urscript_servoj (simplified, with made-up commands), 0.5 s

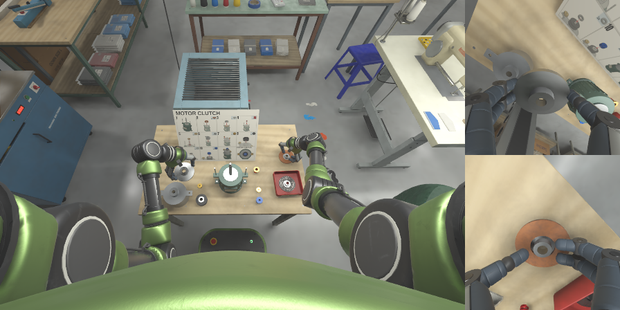R joints 19 22 46 47 -60 95, 580 -313 754, -2 8 -100, -70 -71 -4, 36, tips 0 -28 130, 12 26 130, -12 26 130. L joints 12 -9 117 38 -92 122, 416 219 937, -7 -5 -100, 59 -81 0, 74, tips 0 46 145, 12 -44 147, -12 -47 147. Torso joints 729. Base. Head 0 63. Camera 97 0 1714, 45 0 -89, 0 -100 0
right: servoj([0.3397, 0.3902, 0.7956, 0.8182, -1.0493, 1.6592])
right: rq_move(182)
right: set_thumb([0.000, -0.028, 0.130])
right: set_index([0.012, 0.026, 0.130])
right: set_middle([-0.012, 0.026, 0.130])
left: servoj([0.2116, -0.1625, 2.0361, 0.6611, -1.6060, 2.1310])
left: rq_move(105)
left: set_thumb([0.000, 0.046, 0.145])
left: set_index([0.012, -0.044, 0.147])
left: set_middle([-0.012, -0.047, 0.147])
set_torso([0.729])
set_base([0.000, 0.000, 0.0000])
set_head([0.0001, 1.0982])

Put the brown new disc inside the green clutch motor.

right: servoj([0.3400, 0.4065, 0.7369, 0.8438, -1.0160, 1.6156])
right: set_index([0.012, 0.025, 0.130])
left: servoj([0.2116, -0.1615, 2.0387, 0.6613, -1.6093, 2.1337])
left: rq_move(135)
left: set_thumb([0.000, 0.019, 0.141])
left: set_index([0.012, -0.025, 0.145])
left: set_middle([-0.012, -0.024, 0.145])
